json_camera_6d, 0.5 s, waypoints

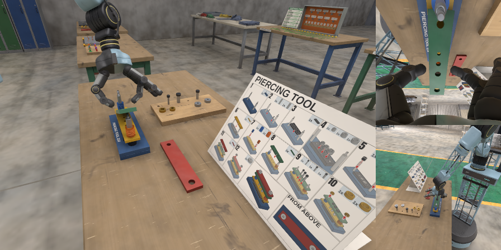R -223 -77 722, 19 97 13, 92 -22 33, 55, tips 0 -40 164, 30 124 157, 0 38 166, -30 125 157. Base. Camera 471, 1 -84 -54
{"arm": {"position": [-0.223, -0.077, 0.722], "rotation": [-0.352, -0.062, 0.934, 0.917, -0.221, 0.331], "gripper": 0.055, "thumb": [0.000, -0.040, 0.164], "index": [0.030, 0.124, 0.157], "middle": [0.000, 0.038, 0.166], "ring": [-0.030, 0.125, 0.157]}, "base": [0.000, 0.000, 0.000]}

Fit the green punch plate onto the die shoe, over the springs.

{"arm": {"position": [-0.216, -0.044, 0.728], "rotation": [-0.363, -0.061, 0.930, 0.914, -0.217, 0.342], "gripper": 0.055, "thumb": [0.000, -0.039, 0.162], "index": [0.030, 0.125, 0.157], "middle": [0.000, 0.037, 0.165], "ring": [-0.030, 0.125, 0.157]}, "base": [0.000, 0.000, 0.000]}
